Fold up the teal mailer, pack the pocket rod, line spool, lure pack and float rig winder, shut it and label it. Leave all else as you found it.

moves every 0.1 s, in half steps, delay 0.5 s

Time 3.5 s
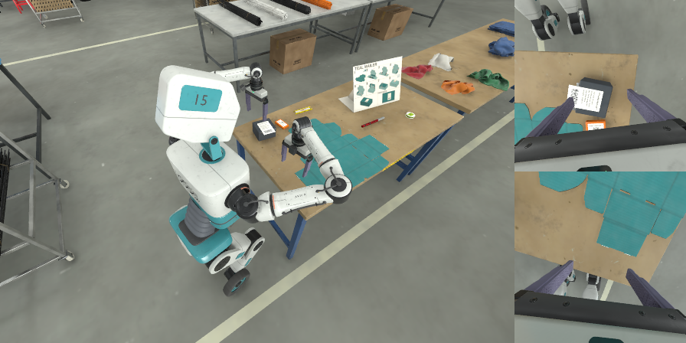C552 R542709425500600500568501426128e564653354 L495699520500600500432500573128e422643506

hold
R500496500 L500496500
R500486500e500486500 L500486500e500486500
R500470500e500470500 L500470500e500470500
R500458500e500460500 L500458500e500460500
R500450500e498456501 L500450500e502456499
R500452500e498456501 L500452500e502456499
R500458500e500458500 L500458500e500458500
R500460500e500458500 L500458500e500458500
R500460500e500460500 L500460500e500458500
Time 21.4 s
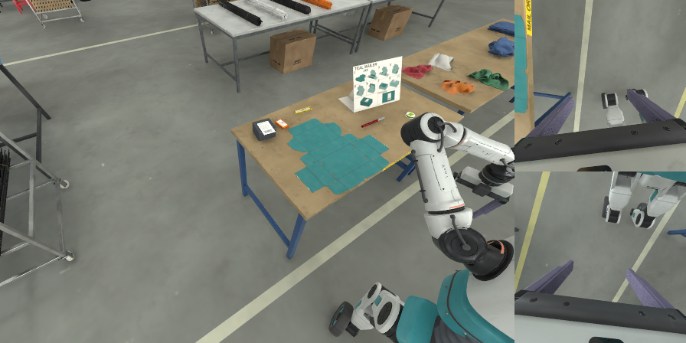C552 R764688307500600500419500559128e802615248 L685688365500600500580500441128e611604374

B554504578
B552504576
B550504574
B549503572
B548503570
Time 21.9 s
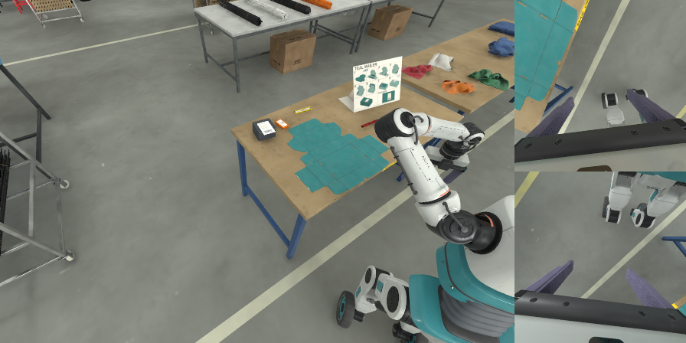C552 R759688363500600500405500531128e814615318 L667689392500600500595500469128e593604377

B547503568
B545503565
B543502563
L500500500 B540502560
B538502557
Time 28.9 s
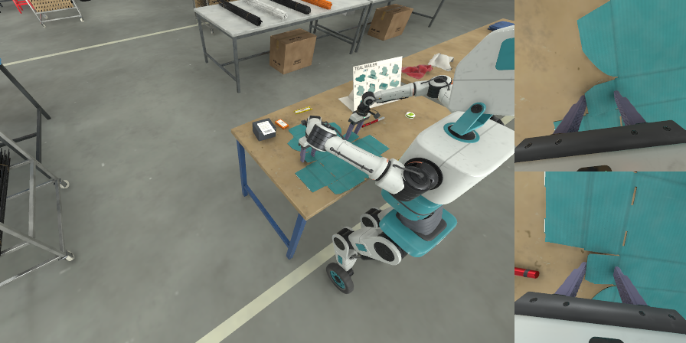C552 R644734510496600497415495448067e714639493 L570734464505600503585494552067e554631396

R478484470495498498500 L521482492494498496500
R485492476489498493500 L515492494489498493500
R492504486482498486500 L510506498479500491500
R497514493478498481500 L507516497472502487500
R499518496474500478500 L506518500471502485500
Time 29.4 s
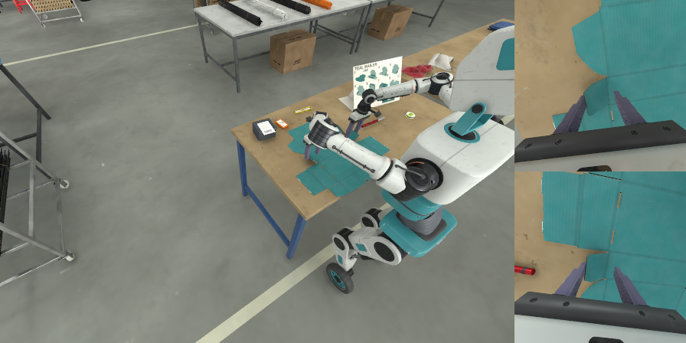C552 R638726502495600497415495447066e711634493 L575726461505600503585494553067e554625394

R499518496474500478500 L504518499471500485500
R499518496475498479500 L504518499469500486500
R499516496478498481500 L506516500472502487500
R499510496485500489500 L506510500484502491500
hold
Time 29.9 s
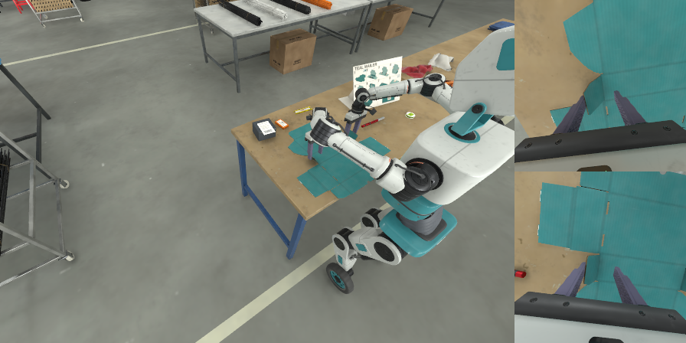C552 R636726497508598482416497446066e698639491 L578726460513598485584497554067e559632403

L500502500
hold
hold
hold
hold
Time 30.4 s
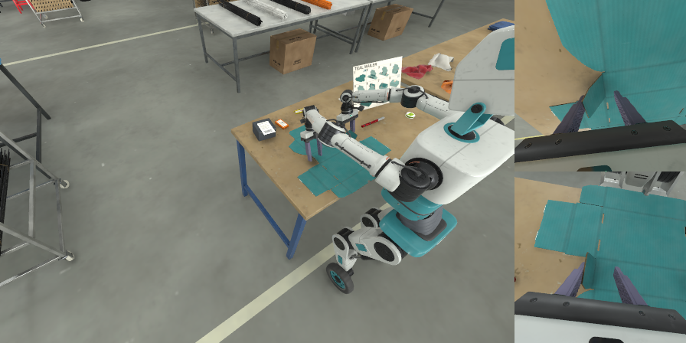C552 R635730496523590464416499446066e683648485 L579729460523591464584500554067e570644413

R505500507502500499460 L505500507500500500460
R511500513500500500460 L511500511500500500460
R512500515500500500460 L514500514500500500460
R511500513 L511500513
R507500508500498500460 L507502508500500500460
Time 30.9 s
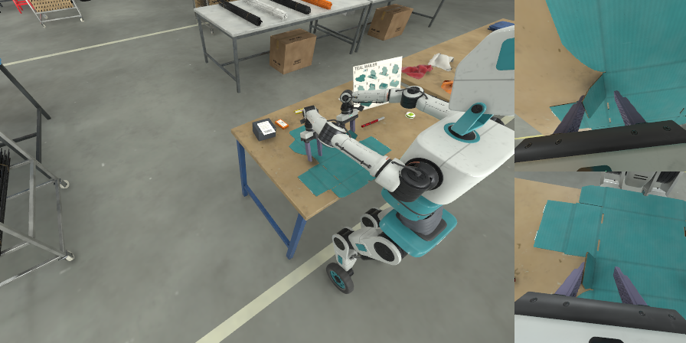C552 R635730496522591464416500446066e683648485 L579730460523591465584500554067e570644413

R503500503500500500464 L503502503500500500465
hold
L500500500
hold
hold
